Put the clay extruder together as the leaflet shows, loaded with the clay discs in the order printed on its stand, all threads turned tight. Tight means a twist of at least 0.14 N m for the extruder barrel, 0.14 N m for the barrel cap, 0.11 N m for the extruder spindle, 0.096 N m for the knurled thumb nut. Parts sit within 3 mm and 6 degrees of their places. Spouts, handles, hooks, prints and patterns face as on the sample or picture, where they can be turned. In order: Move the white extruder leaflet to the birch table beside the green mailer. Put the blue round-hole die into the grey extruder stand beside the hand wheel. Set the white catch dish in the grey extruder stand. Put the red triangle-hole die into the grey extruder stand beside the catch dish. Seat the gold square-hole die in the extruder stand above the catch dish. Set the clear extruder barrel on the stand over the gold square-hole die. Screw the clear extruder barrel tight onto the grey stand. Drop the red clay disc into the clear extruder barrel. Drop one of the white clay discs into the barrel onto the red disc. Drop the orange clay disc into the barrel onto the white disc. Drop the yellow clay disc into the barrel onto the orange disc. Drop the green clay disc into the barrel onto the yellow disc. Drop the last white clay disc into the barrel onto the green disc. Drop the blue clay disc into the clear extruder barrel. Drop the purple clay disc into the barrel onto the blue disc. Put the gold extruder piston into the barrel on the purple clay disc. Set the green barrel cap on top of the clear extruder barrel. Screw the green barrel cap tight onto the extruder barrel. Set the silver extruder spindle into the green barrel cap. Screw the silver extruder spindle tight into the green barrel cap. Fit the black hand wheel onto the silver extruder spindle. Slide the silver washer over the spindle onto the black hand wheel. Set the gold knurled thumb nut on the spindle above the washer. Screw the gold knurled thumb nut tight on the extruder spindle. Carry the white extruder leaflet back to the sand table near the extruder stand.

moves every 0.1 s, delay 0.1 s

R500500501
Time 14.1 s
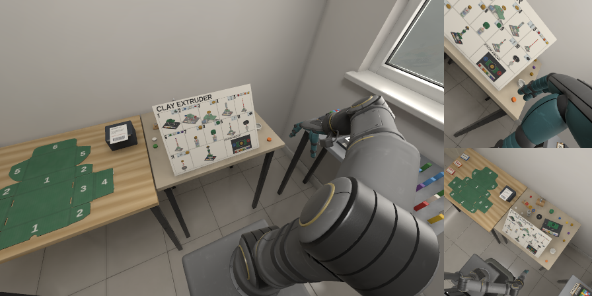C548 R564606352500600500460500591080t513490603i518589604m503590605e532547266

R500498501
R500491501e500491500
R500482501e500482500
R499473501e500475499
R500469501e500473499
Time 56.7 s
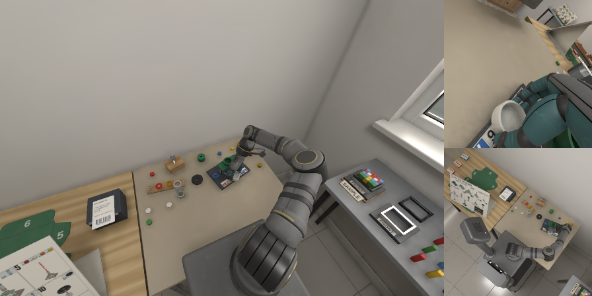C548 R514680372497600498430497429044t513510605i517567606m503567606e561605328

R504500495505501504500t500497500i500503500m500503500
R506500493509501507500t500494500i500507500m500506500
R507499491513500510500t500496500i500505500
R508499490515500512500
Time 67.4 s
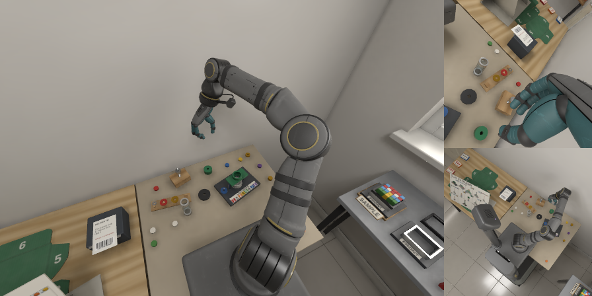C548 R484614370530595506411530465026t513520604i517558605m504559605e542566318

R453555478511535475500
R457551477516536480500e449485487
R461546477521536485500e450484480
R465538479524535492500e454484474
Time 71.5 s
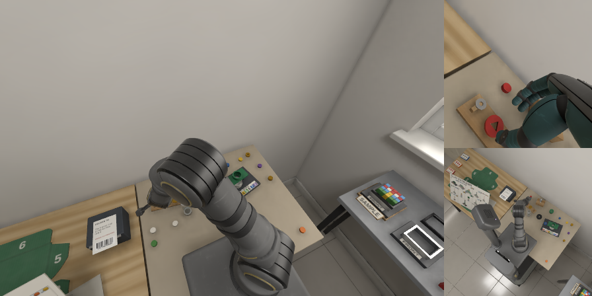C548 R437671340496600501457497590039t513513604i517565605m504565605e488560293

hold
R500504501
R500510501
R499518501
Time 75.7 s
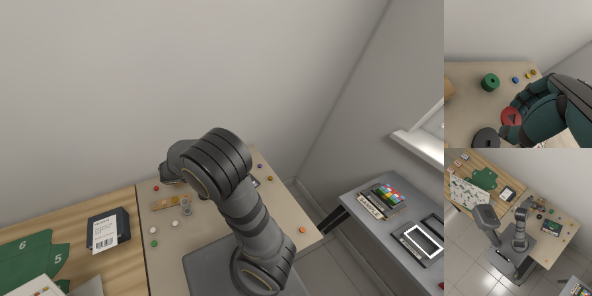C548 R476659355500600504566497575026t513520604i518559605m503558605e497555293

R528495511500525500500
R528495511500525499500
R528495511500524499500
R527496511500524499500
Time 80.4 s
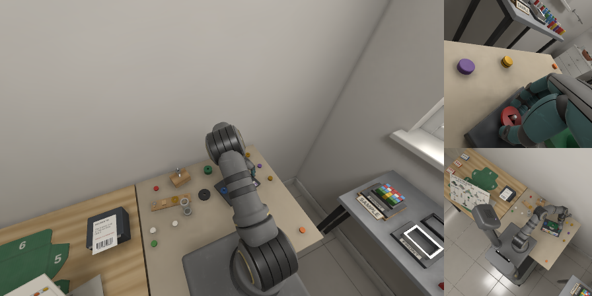C548 R529681375503600499579498438026t512520605i518559605m503558605e501584330

hold
Rt500504499i500498500m500499500
Rt500499500i500499500m500499500
Ri500501500m500501500
R501499501500499500500t500498500i500502500m500502500
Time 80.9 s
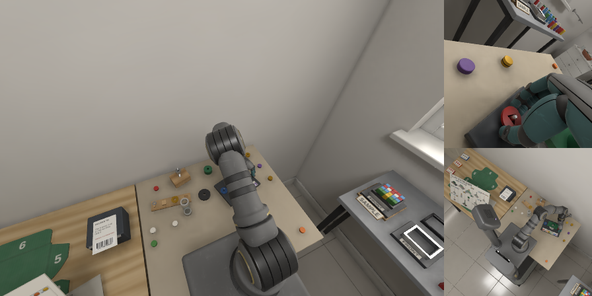C548 R529681375502600499579498438026t512520604i518559605m503558605e501584330

R502492502t500497500i500502500m500503500
R503482504500497499500t500496500i500503500m500503500
R503467504500493499500t500495500i500504500m500505500e504479489
R502457504500487500500
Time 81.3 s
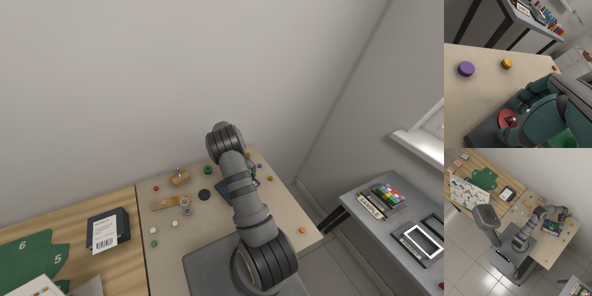C548 R529679376503600500579498439032t512517604i518562605m503561605e501583329

R497455502500482500500t501498500
R491459500500479500500
R484466497500477500500
R478471494500477500500
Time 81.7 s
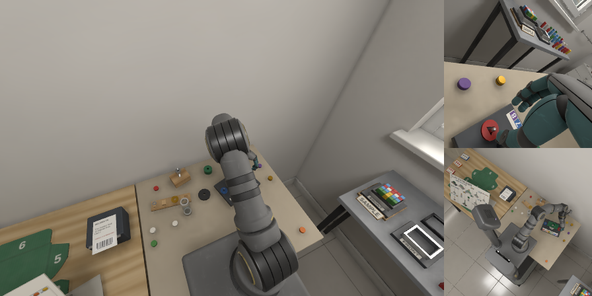C548 R528664376503600500589498455039t513514604i518565605m503565605e502572322

R473478491500476500500
R470483489500476499500
R468488487500476499500
R467492486500476500500
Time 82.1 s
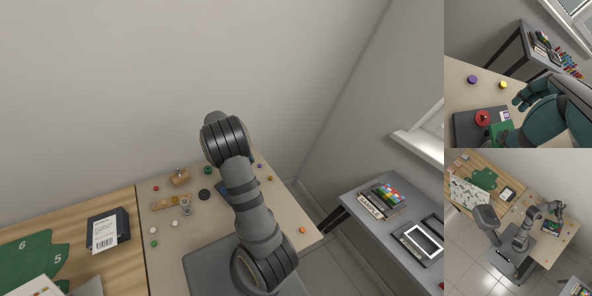C548 R520656374503600501598498481039t513514604i518565605m503565605e500563313

R466496486500476500500
R465498486500476500500
R465500486500477500500
R466502486500477500500
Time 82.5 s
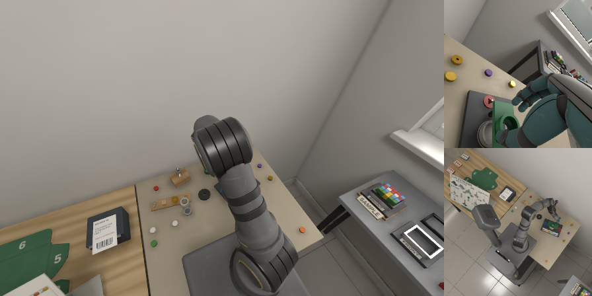C548 R508654369503600502599497510039t513514604i518565605m503565605e499558305

R466504485500476500500
R466505485500476500500
R466506485500476500500
R466507486500476500500
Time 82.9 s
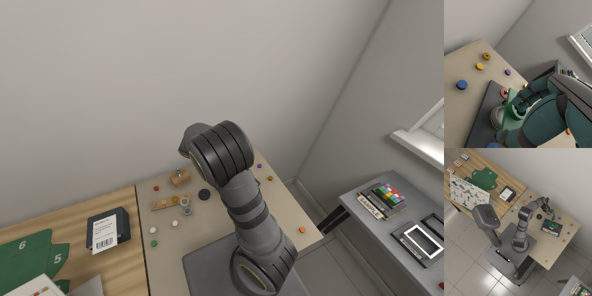C548 R496655364502600503593497537039t513514604i518565605m503565605e499556299

R467508486500476500500
R466508486500476501500
R467509485499477501500
R467509485499477500500
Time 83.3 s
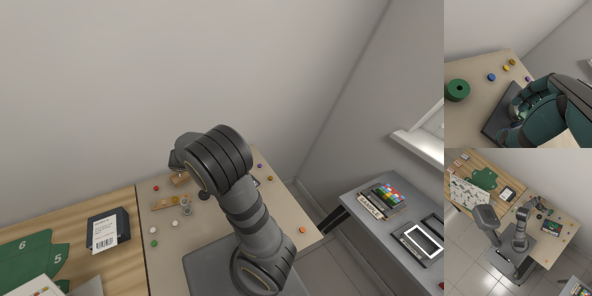C548 R485657359501600504579496562039t513514604i518565605m503565605e497555295

R467510486500476500500
R468511486500476500500
R468511486500476501500
R468511486500476501500
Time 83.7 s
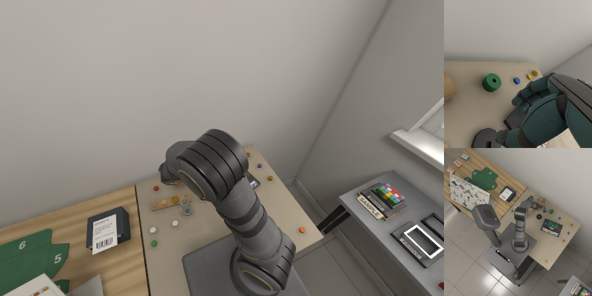C548 R473661354500600504559497581039t513514604i518565605m503565605e495555293

R468512485500476501500
R467513485500477500500
R464515484500478500500
R462516484500480500500
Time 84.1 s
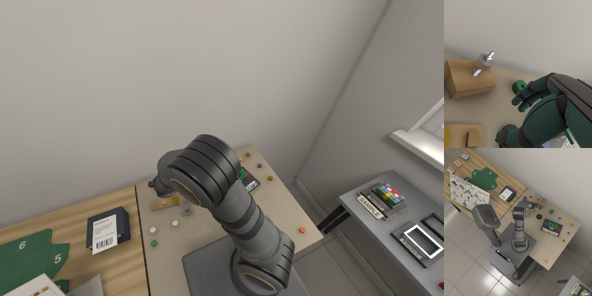C548 R462665349499600504534497594039t513514604i518565605m503565605e492556291

R467516485500486501500
R474513488500492501500
R484508493
hold
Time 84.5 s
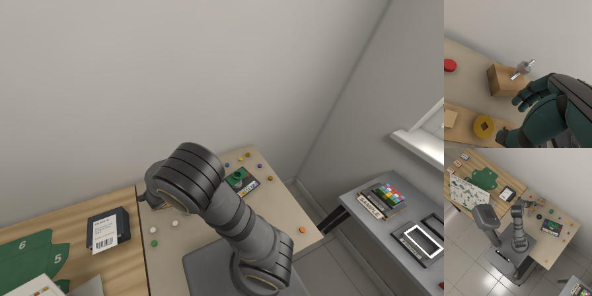C548 R450670344498600504516497599039t513514604i518565605m503565605e486560290

hold
hold
hold
R501501500499497500500
R500503500499495500500
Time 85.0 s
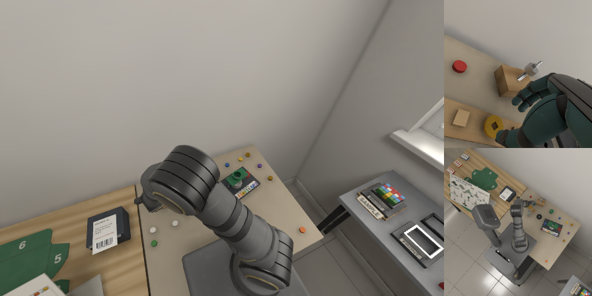C548 R448671343498600504515496599039t513514604i518565605m503565605e485561290

R500506500500492500500
R500509500500490500500
R500511501500489500500e496504503
R500512501500490500500
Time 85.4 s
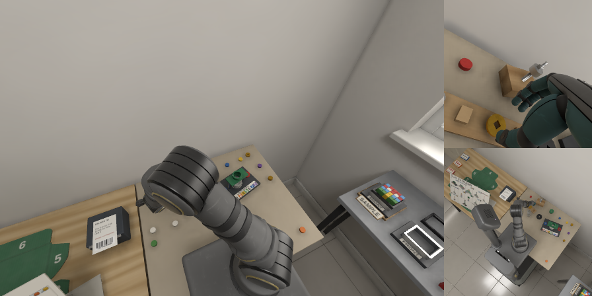C548 R448673343498600503507497600039t513514604i518565605m503565605e484561290

R501514501500493500500
R501516500
R500515500
R500512500
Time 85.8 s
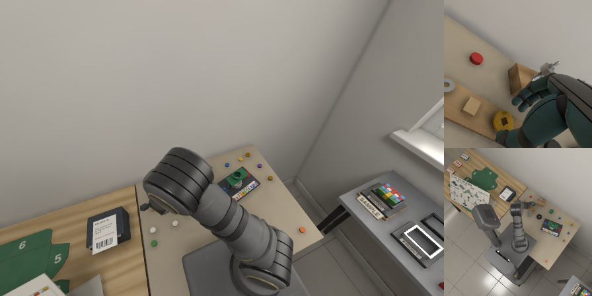C548 R448678343498600503497497600039t513514604i518565605m503565605e482563291

R500508501
hold
R501501501
hold
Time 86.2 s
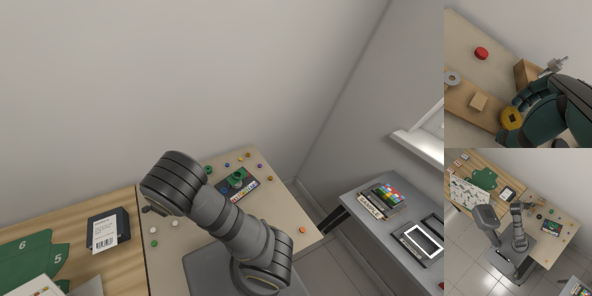C548 R448681343498600503497497600039t513514604i518565605m503565605e480566292

hold
Rt500506500i500496500m500495500
hold
Ri500496500m500495500
Rt500504500i500496500m500495500
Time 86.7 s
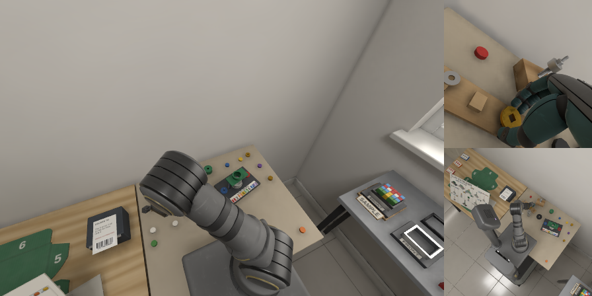C548 R448681343498600503497497600030t513518605i518561605m503561605e480566292

R501499500500499500500t500504500i500496500m500495500
Rt500499500i500496500m500494500
Rt500503499i500499500m500499499
R501498501t500509498i500498499m500499499
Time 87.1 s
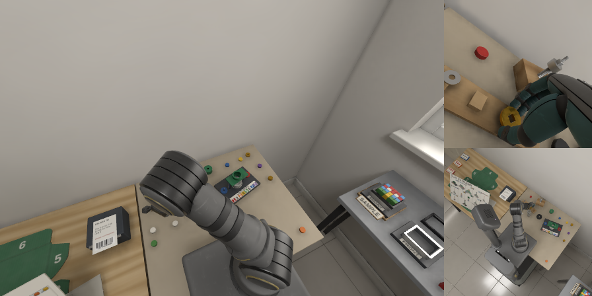C548 R448681343498600503496497600027t513518605i518558605m503557606e480566291

R501491501t501514497i500496499m500499499
R503482502499501501500t501511498m501497499
R509470504500506501500t500510498i499493499m501495499
R517463506500511500500m501494498
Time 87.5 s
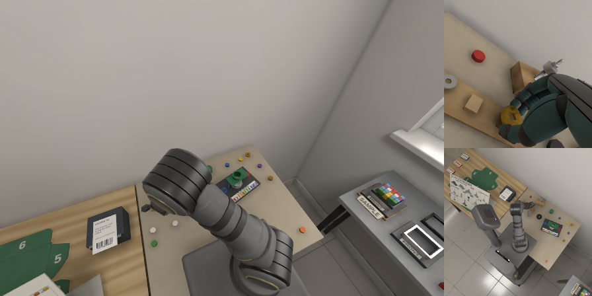C548 R449678343497600503497497600025t513521604i518559605m503558606e482564291

R526463508500517500500
R533467510499520500500m500495498
R538474511499522500500
R541479513500523499500
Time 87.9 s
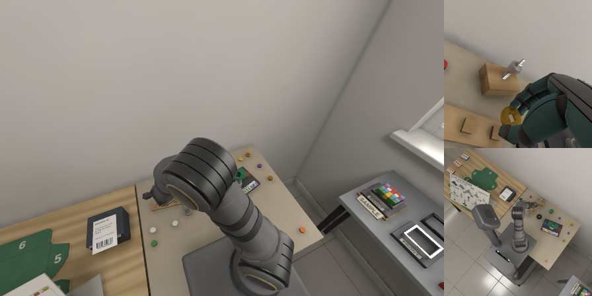C548 R457666346497600503517497599025t513521604i517558605m503558605e491556290

R543483513500523499500
R544486514500523499500
R545489514500523500500
R546492515500523500500
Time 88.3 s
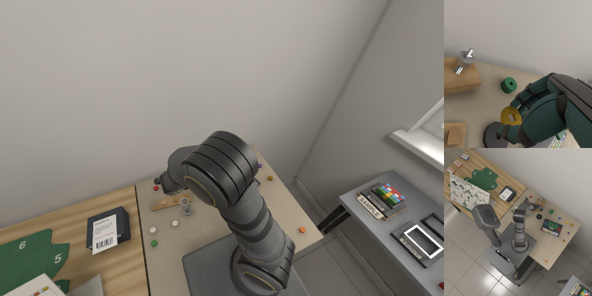C548 R472660350499600504542497591025t513521604i517558605m503558605e498553289

R546493515500523500500
R546495515500523499500
R545497515500523500500
R546498515500523500500
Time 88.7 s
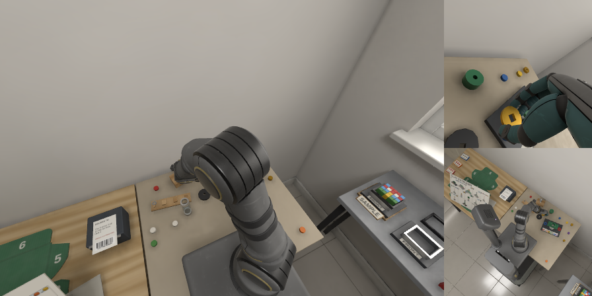C548 R487658355500600504565497576025t513521604i517558605m503558605e502552291

R546500515500523500500
R546501514500523500500
R546503514500522499500
R545505514500519499500
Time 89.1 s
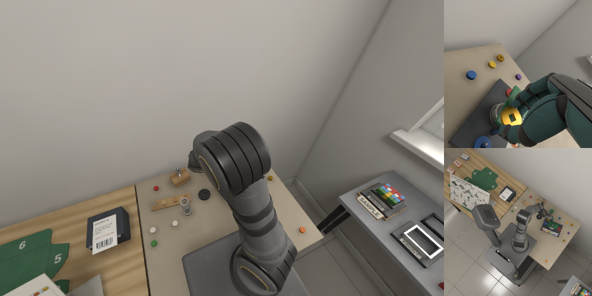C548 R503658360500600504583498555025t513521604i517558605m503558605e503552294

R538508512500513500500
R528509509500508500500
R516507505
R507503503
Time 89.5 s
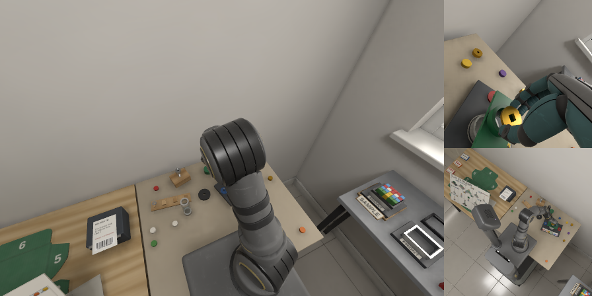C548 R515661363501600503591498542025t513521604i517558605m503558605e503554299

hold
hold
hold
R500501500501499500500
R500502500501498501500
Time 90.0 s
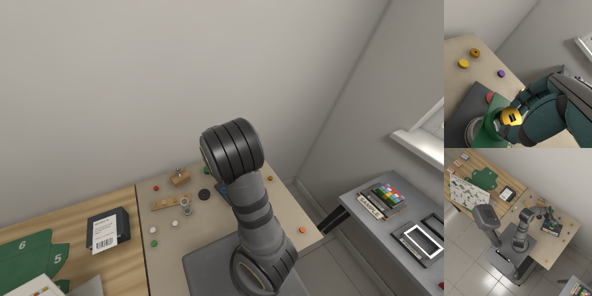C548 R516661364501600504591497542025t513521604i517558605m503558605e503555300

R500504500501498501500
R500504500
R500505500
R500504500
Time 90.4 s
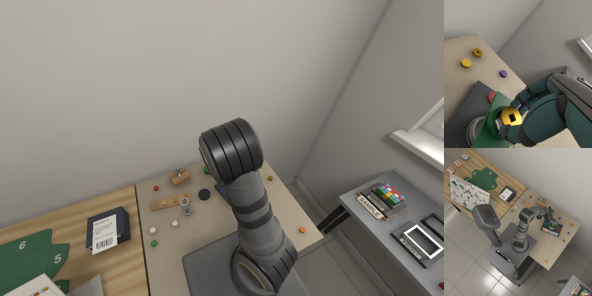C548 R516662364500600505590498543025t513521604i517558605m503558605e502555300

R500503500
hold
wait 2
R500500501500499500500t500505499i500497499m500498500
Rt501500500i500499500m500499500
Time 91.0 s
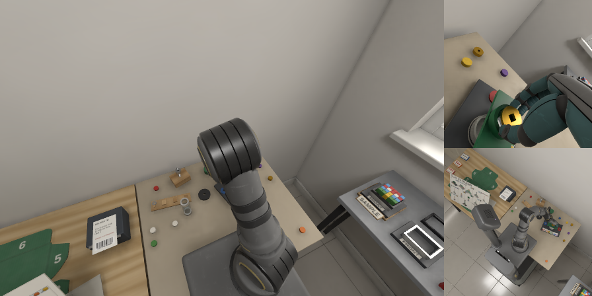C548 R516663363500600505590498543025t513521604i517558605m503558605e502555300

Rt500499500i500501500m500501500
Rt500499500i500502500m500502500
R500495500t500498500i500503500m500503500
R501490500t500498500i500503500m500503500
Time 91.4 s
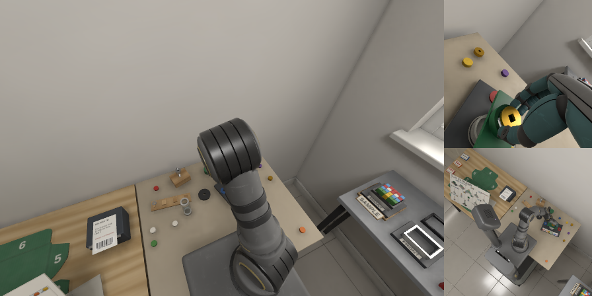C548 R516663364500600505590497544028t513519605i518560605m503559605e502555300

R501487500t500495500i500504500m500506500
R501487500500501500500
R500490501m500503500
hold
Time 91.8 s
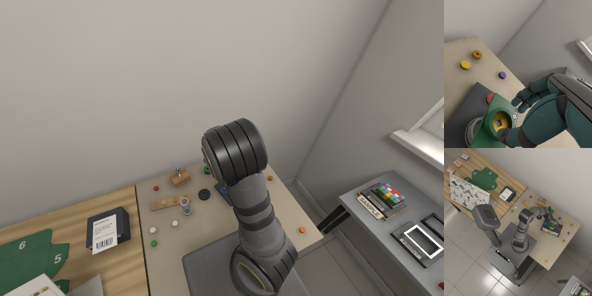C548 R516660363500600505590497544037t513515605i518564605m503564606e504554298

R500498501
hold
hold
B495500500
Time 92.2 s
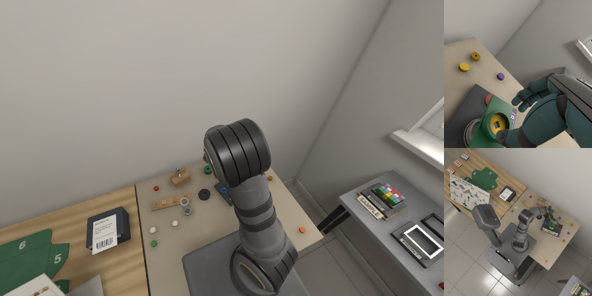C548 R516658364500600505590497543039t513514605i518565605m503565606e505553297

B483499500
B468499500
B457498500
B455498500
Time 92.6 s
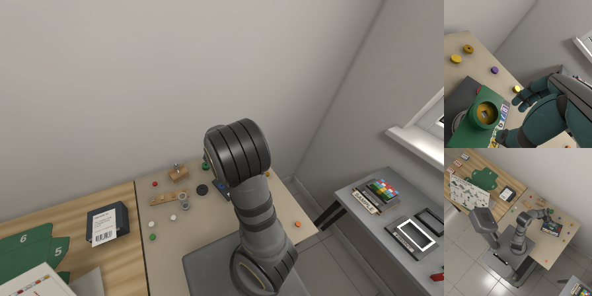C548 R516659363501600505590497543039t513514605i518565605m503565606e504553299

B462498500
B478499500
hold
hold
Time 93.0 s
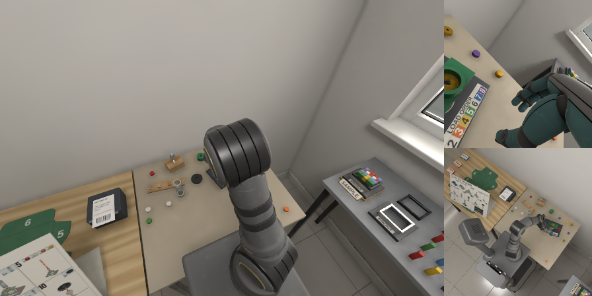C548 R515658364500600505590497543039t513514605i518565605m503565606e504553299

hold
hold
hold
hold
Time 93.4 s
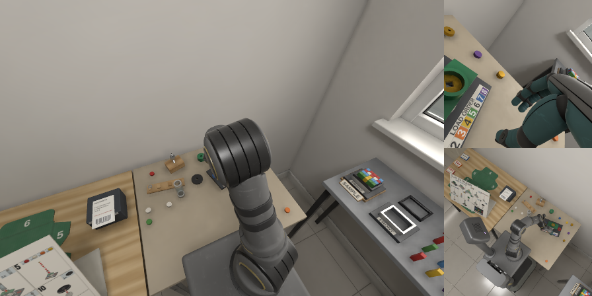C548 R516658364500600505590497543039t513514605i518565605m503565606e505553298

hold
R492498499500499500500t500499500i500502500m501501500
R482496496500498500500
R466494493500494500500i500501500m500501500
R453493491500489500500
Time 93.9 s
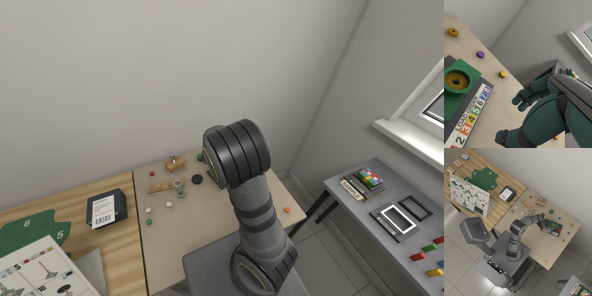C548 R512658363500600505589497545040t513513605i518566605m504566606e504553297

R443493489499485500500
R438493487499483500500
R436493487499483500500
R436493486500482499500
